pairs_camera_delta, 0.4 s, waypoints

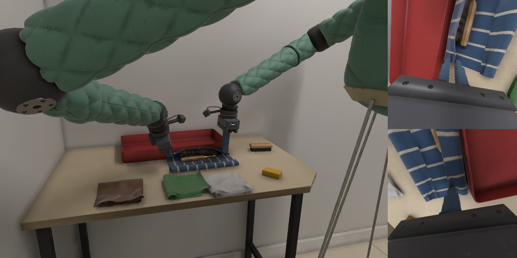R 124 71 1082, -6 96 26, -21 -27 94, 0. L -96 87 1024, 15 65 75, 26 70 -66, 13. Base. Camera 417, 0 -96 -28

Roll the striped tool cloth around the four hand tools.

L: position x=-7 y=-7 z=-16 rotation rx=-1.2 ry=-0.7 rz=+0.4 grip=+3 | base forward=+0 left=+0 turn_left=+0.0
